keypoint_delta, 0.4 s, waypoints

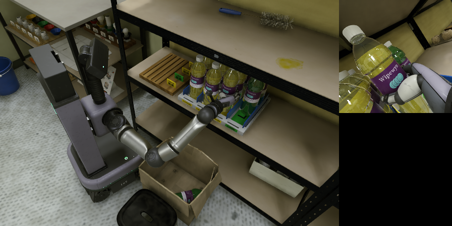R 275 761 848, 14 4 99, 99 0 -14, 56, tips 12 6 105, 17 75 105, 3 76 105, -11 76 102. Base. Camera 1521, 0 74 67, 100 0 0

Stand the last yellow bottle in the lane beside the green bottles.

R506519505514501499484501503t505528496i500483499m500494499r501494500 B500500500
